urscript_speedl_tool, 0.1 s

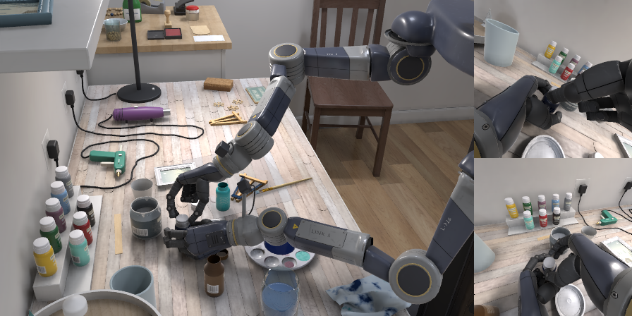R -109 685 853, -24 83 -51, -91 0 42, 30, tips 16 26 123, 23 72 125, 6 71 124, -10 40 65, -21 39 58. L -126 733 860, -66 41 63, 71 9 70, 33, tips 15 -24 123, 24 -72 125, 6 -73 124, -10 -40 65, -21 -39 59. Camera 768, 1 53 85, 100 -2 0

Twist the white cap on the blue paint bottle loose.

speedl(in_tool([-0.002, 0.001, 0.021, -0.02, 0.04, 0.08]), a=5) # right
rq_move(151) # right
set_thumb([0.000, 0.000, 0.000]) # right
set_index([0.000, 0.001, -0.012]) # right
set_middle([0.000, 0.000, 0.000]) # right
set_ring([0.000, 0.000, 0.000]) # right
set_little([0.000, 0.000, 0.000]) # right
speedl(in_tool([0.003, 0.007, 0.001, 0.00, 0.00, 0.00]), a=5) # left
rq_move(148) # left
set_thumb([0.000, 0.000, 0.000]) # left
set_index([0.000, 0.000, 0.000]) # left
set_middle([0.000, 0.000, 0.000]) # left
set_ring([0.000, 0.000, 0.000]) # left
set_little([0.000, 0.000, 0.000]) # left
